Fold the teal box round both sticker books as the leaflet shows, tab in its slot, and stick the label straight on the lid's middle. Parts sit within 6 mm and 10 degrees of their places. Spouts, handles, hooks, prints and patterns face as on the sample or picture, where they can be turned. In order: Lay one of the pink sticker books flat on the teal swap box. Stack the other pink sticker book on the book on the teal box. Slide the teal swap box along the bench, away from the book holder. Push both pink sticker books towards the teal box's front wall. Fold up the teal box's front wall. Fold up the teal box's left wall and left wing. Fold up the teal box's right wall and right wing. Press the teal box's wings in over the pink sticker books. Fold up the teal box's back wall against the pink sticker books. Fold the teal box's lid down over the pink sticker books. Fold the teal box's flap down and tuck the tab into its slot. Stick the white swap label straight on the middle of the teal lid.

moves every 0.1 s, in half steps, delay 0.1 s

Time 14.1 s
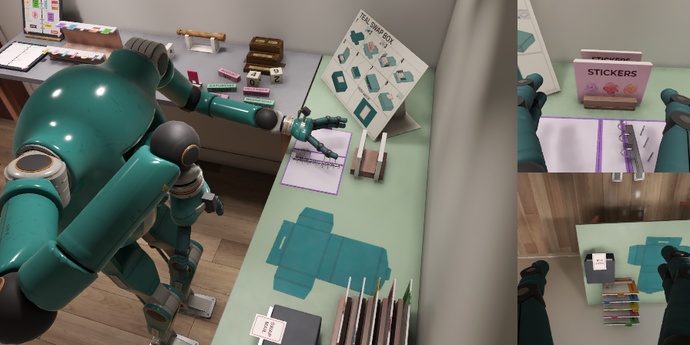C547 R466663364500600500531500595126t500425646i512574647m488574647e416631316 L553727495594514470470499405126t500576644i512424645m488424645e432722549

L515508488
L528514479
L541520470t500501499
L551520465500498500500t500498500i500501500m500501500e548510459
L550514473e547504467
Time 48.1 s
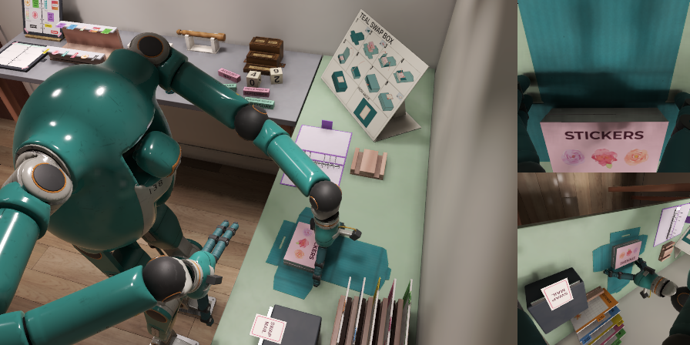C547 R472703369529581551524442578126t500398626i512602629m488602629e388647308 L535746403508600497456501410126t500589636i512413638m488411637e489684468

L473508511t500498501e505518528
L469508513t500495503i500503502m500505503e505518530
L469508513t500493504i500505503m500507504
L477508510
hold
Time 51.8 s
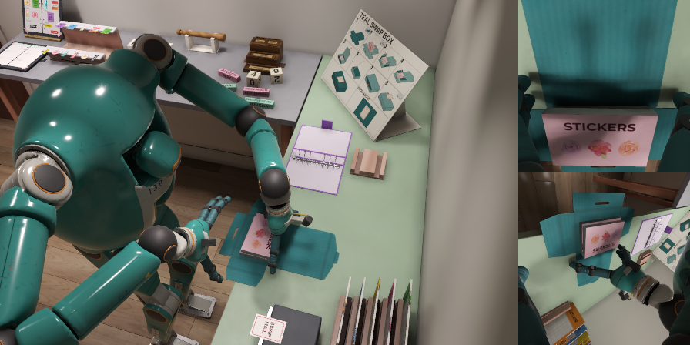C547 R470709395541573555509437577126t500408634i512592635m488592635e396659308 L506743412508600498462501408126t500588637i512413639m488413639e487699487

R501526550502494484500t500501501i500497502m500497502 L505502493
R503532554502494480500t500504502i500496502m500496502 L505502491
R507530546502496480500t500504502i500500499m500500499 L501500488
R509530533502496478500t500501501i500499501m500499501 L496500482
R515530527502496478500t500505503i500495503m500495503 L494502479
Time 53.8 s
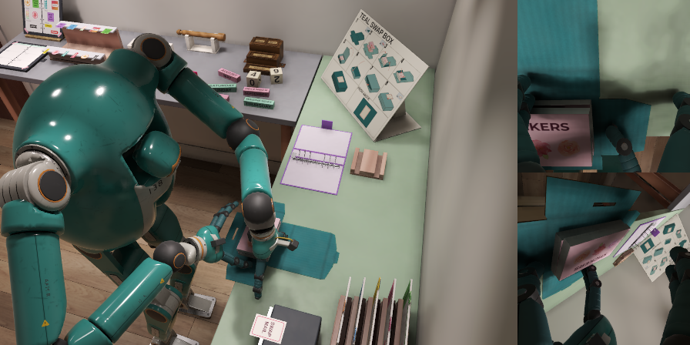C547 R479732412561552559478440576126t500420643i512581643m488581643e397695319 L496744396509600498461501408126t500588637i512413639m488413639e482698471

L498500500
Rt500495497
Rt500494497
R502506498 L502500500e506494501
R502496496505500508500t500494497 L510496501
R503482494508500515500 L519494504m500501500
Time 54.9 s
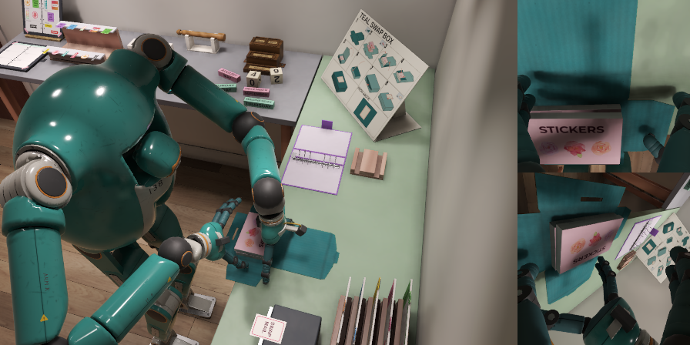C547 R479725410551559563490431572126t500416640i512581643m488581643e404684315 L503741406506600499463501407126t500588637i512413639m488413639e486698478

R501488492505502528500t500501501 L516498541506490519500
R501494494504500518500 L508498521504492516500
hold
hold
L500500500
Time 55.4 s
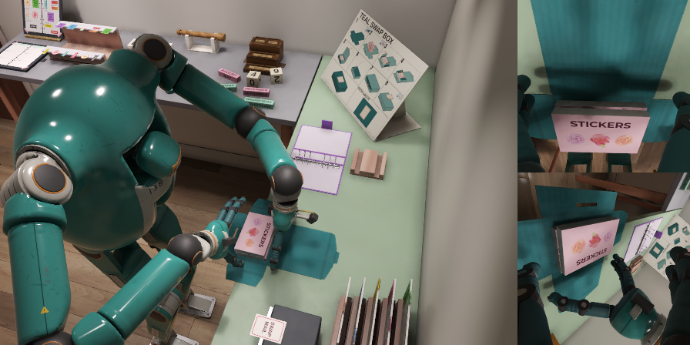C547 R479723409541564565502428570126t500417642i512581643m488581643e409675314 L505740413495600501468499405126t500588637i512413639m488413639e487698484

hold
hold
hold
L502502502
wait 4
B499500500
B497499500
B495499500
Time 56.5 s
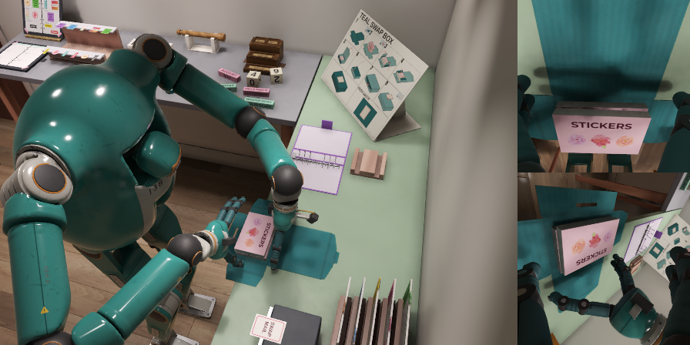C547 R479723409541564565502428570126t500417642i512581643m488581643e409675314 L506740414495600501468499405126t500588637i512413639m488413639e487698484

R498500500 B494499500
B492498500
B491498500
B491498500
B491498500
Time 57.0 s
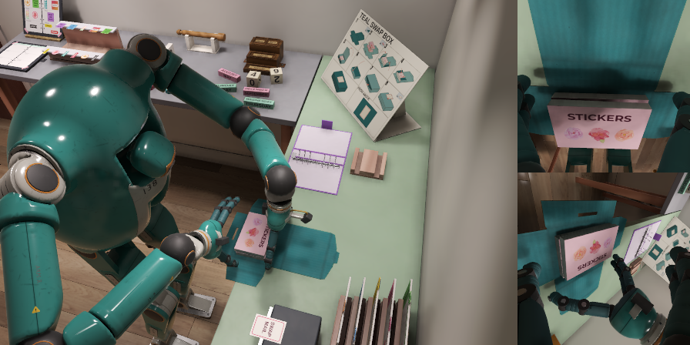C547 R475723410541564565502428570126t500417642i512581643m488581643e405675314 L501740414495600501468499405126t500588637i512413639m488413639e484698484

B490498500
B490498500
B490498500
B491498500
B492498500
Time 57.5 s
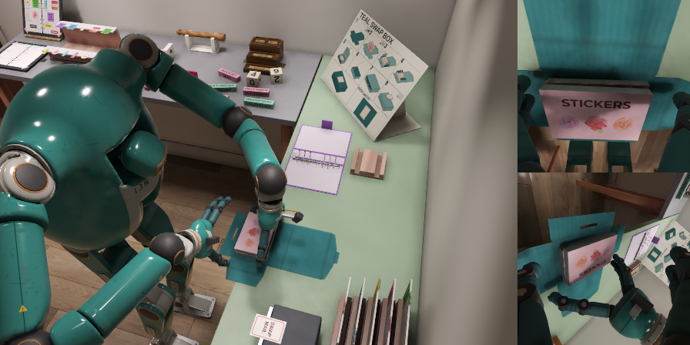C547 R469723410541564565502428570126t500417642i512581643m488581643e400675315 L496740415495600501468499405126t500588637i512413639m488413639e478698485

B493498500
B495499500
B496499500
hold
hold
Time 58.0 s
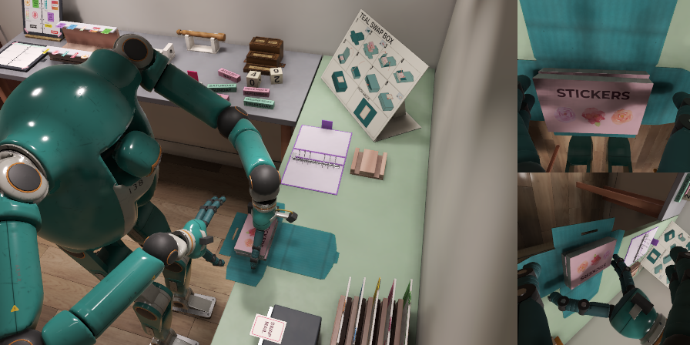C547 R466723410541564565502428570126t500417642i512581643m488581643e396675315 L493740415495600501468499405126t500588637i512413639m488413639e475698485

B499500500
hold
B498500500
B497500500
B497499500
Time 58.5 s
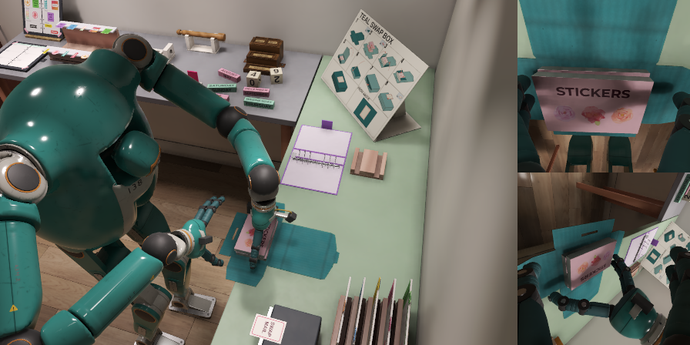C547 R465723410541564565502428570126t500417642i512581643m488581643e396675315 L492740415495600501468499405126t500588637i512413639m488413639e474698485

B496499500
B496499500
B495499500
B495499500
B495499501
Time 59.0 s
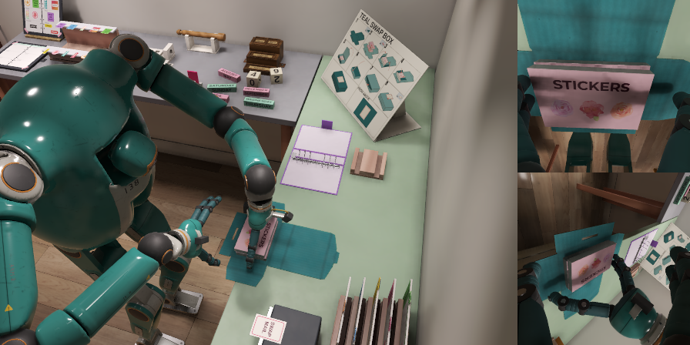C547 R463723411541564565502428570126t500417642i512581643m488581643e393675315 L490740415495600501468499405126t500588637i512413639m488413639e472698485

B495499501
B495499500
B495499499
B496499500
B496499500
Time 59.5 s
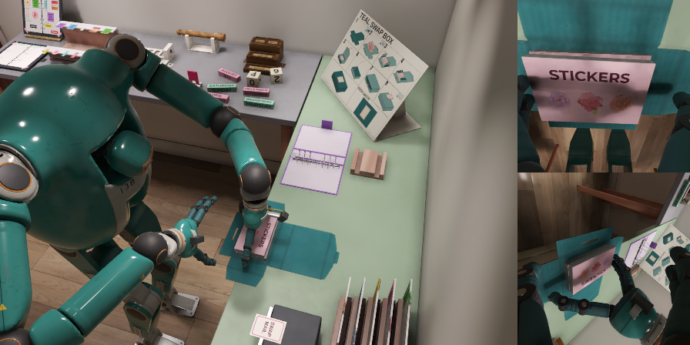C547 R460723411541564565502428570126t500417642i512581643m488581643e391675315 L487740416495600501468499405126t500588637i512413639m488413639e469698486

B496499500
hold
B498500500
hold
hold
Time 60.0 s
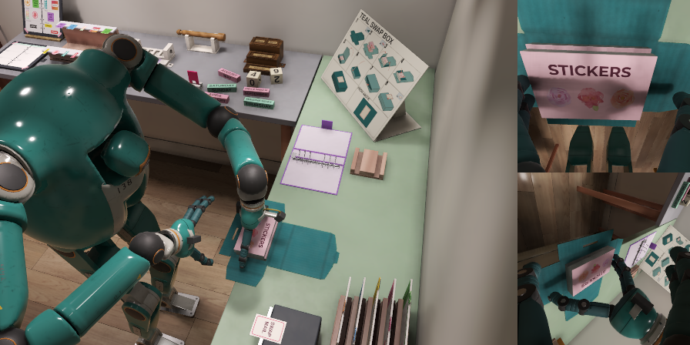C547 R459723411541564565502428570126t500417642i512581643m488581643e389675316 L486740416495600501468499405126t500588637i512413639m488413639e467698486

hold
hold
R507508505503498506500 L509504511
R513514513503498512500 L516508520500498500500
R516518516503498512500 L516514518
R512518515503500510500 L507518509502498500500
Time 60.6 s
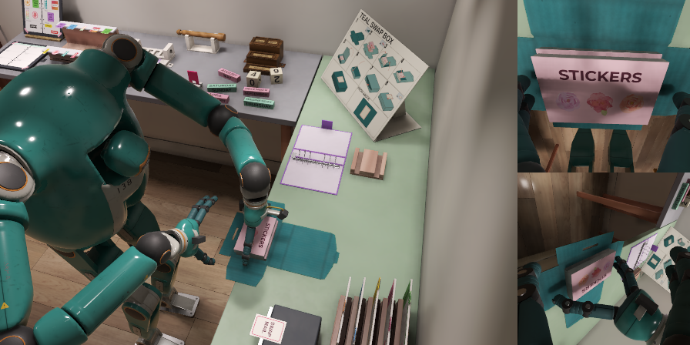C547 R461725413537565566505427569126t500417642i512581643m488581643e392676317 L488741418495600501469499405126t500588637i512413639m488413639e468698488

R507516509503500506500 L502522504
R505514506500500504500 L500522500
R502508504
L500504500
hold
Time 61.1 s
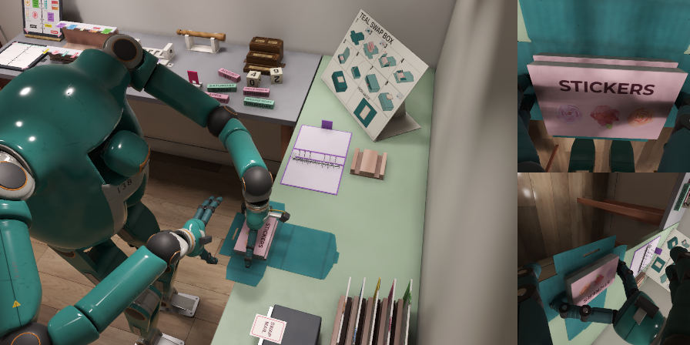C547 R462728415534566567508427568126t500417642i512581643m488581643e395679319 L488745419495600502470500405126t500588637i512413638m488413639e467699488

hold
R503520508504502500500 L500506500
R506534518506502499500 L500508500m500501500
R509530527
R511514529502502498500 L500508500i500502501
R511498525
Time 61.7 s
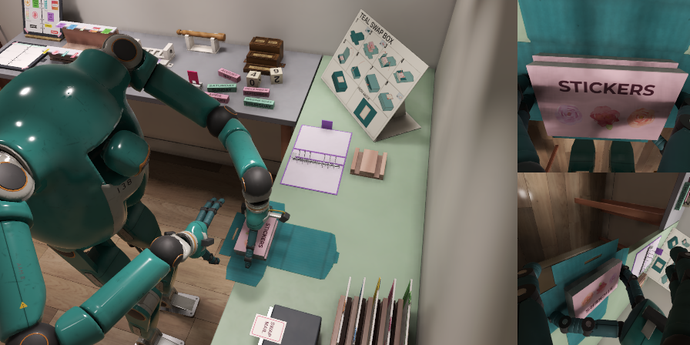C547 R463734418535564569508425566126t500417642i512581643m488581643e396684321 L488745419495600502470500405126t500588637i512412638m488413638e467699488

R510484517
R511468509 Lt500499501
R515458505t500502501
R528460501t500505502 Li500503502m500502501
R540470498t500506502 L500508500500500500500
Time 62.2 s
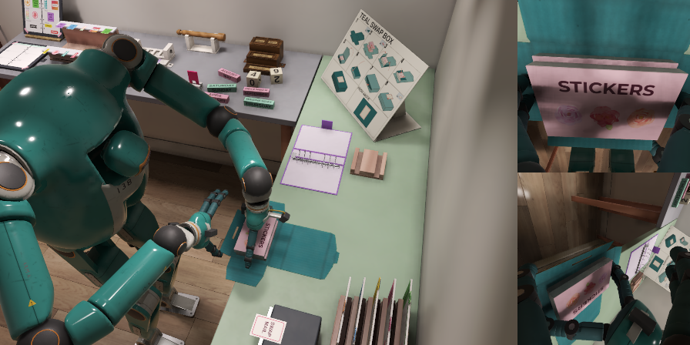C547 R466729422536564568509425566126t500414640i512581643m488581643e400684323 L489745419495600502470500405126t500588637i512412638m488412638e467699488

R544484494t500507503
R539498490t500505502
R525502491
Li500504503m500502502
hold
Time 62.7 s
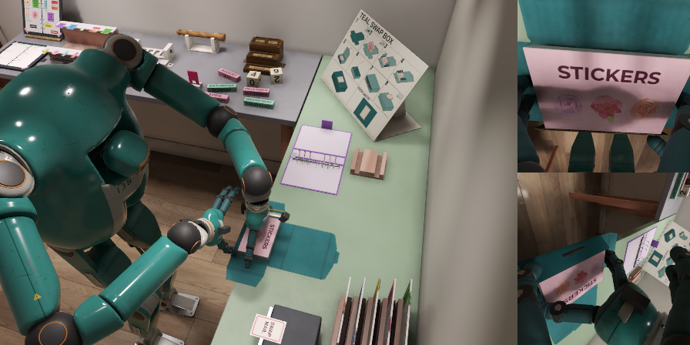C547 R474726421535564569510425565126t500419641i512581643m488581643e405682325 L489745419495600502470500405126t500588637i512412638m488413638e467699488

Rt500502501
R506498499 Li500504502
R490496503t500501501
R472492505 Lt500498501
R458492500501498492500 Li500504502
R455488494501496486500t500499500
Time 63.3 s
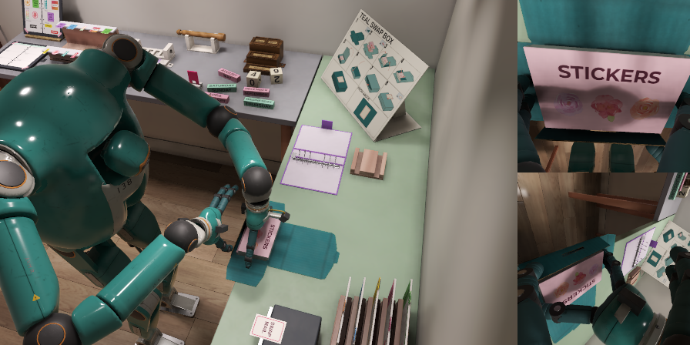C547 R471725422536563569509425565126t500420642i512581643m488581643e403681324 L489745419495600502470500405126t500588637i512413638m488413639e467699488

R461484490502496476500
R471482487501496470500t500498499
R480484486501496468500 Lm500503500
R489486489499496472500
R495492494500498482500 Li500505502
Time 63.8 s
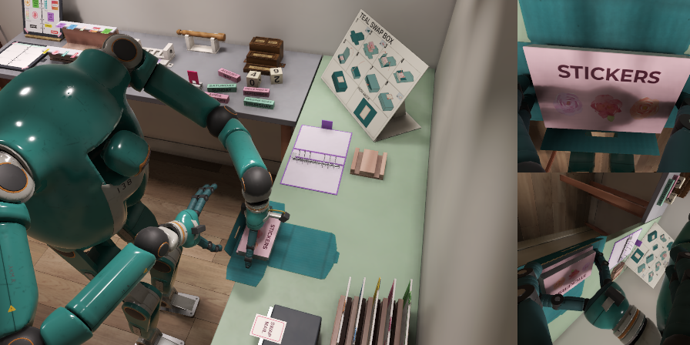C547 R462721419547554570490425565126t500418642i512581643m488581643e390682319 L489745419495600502470500405126t500588637i512413638m488413639e467699488

R500498498
Lm500501501
Lt500498502i500505503
hold
Lm500501501
L500500500
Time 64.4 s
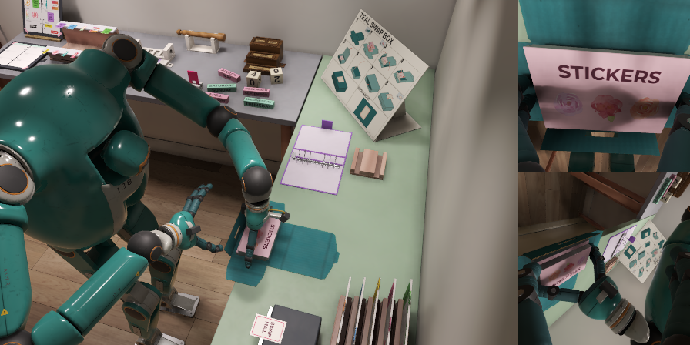C547 R462719418550550570484426565126t500418641i512581643m488581643e387683318 L489745419495600502470500405126t500588638i512413638m488414638e467699488

L502488498i500505503m500500501
L514482495500502496500t500498501
L529486489497508490500t500499500i500501501m500499500
L549494483496512484500t500501499i500497499
L566498477496512482500i500496498
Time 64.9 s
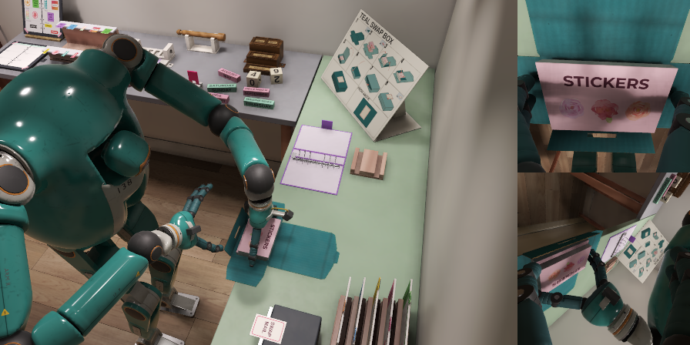C547 R462719418550550570484426565126t500418641i512581643m488581643e387683318 L493743417500600500466500406126t500586639i512417641m488413639e468697488

L563500469496510484500
L546502461
L521504452
L496502442
L477504432
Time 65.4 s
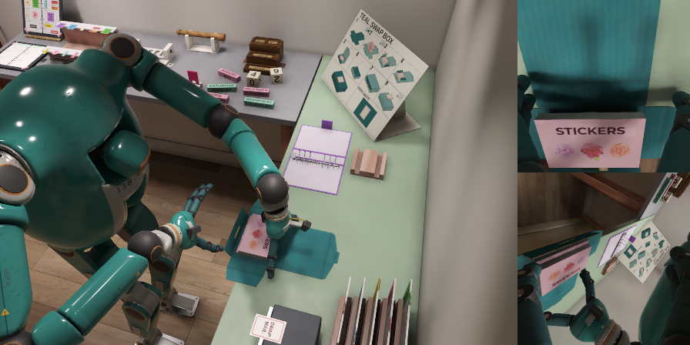C547 R462719418550550570484426565126t500418641i512581643m488581643e387683318 L505743407508600498461502408126t500587638i512413639m488413639e469690478

L470504425
L469504437
L474502464e489490473
L481502488498500500500
L484502502
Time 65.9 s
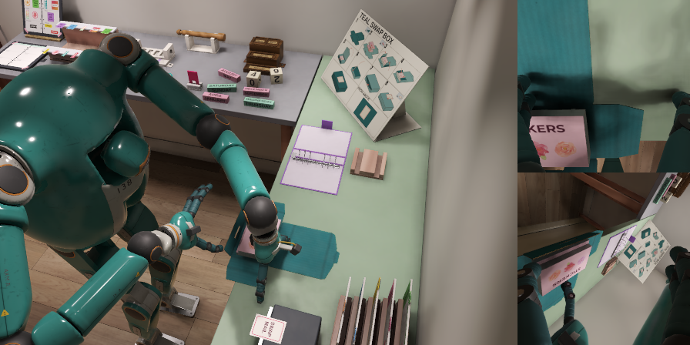C547 R462719418550550570484425565126t500418641i512581643m488581643e387683318 L498743392509600499462502408126t500588638i512413639m488413639e464686463

L488500505
L494500503
hold
hold
hold
L508492499
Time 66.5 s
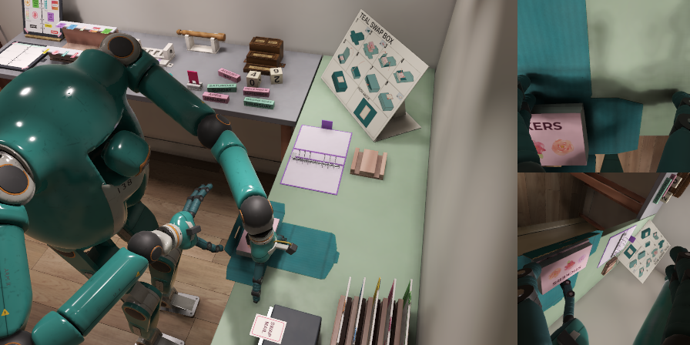C547 R462719418550550570484426565126t500418641i512581643m488581643e387683318 L496743393508600498461501408126t500588638i512413639m488413639e464688465

R502500500 L516482502
R504496502502498496500 L516468516
R506492503501496492500 L511462533i500501500
R511494505501496488500 L505456554498500502500
R515498507502496484500 L497454569493498507500t500499501i500501501m500502501
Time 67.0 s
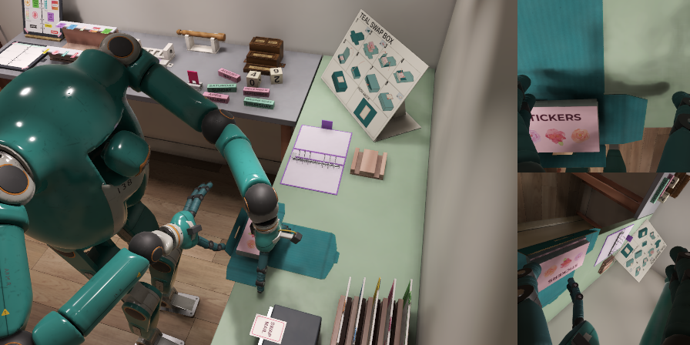C547 R463718418551548571480426564126t500418641i512581643m488581643e388683318 L499736397508600498461501408126t500588638i512414639m488413639e467686468

R517502508502496484500 L484458580485494514500t500495503i500503502m500504502
R521504508502496484500 L472464585480492520500t500497502i500502502e511540605
R523506506503496486500 L468474584474494521500t500496502i500502501m500503502e499544609
R523504506501498490500 L470484577472496519500t500493503i500505502m500505503
R522504504 L477494575470496517500t500499501i500502501m500500501
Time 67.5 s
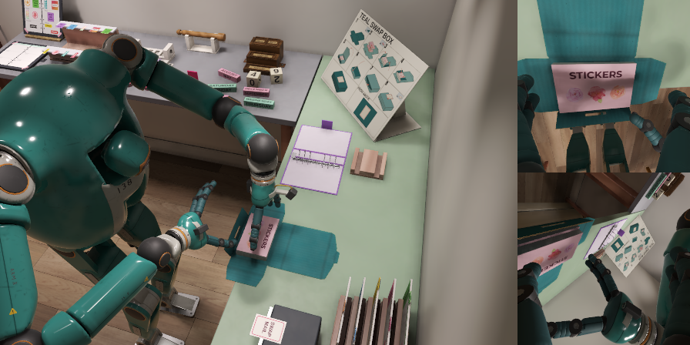C547 R468719420555539574467428561126t500418641i512581643m488581643e389685319 L493726419495598480467479408126t500583640i512416641m488417641e471695493

R522504502 L485500572467498515500t500496502i500504502m500503501
R522504502 L489502567467498513500t500502499i500499499m500501500
R521504504 L488504563467498513500t500496501i500503501m500505502
R520504502 L490504559467500513500t500501500i500500501m500500501
R520504500 L492506557467500511500t500499501i500499500m500499500
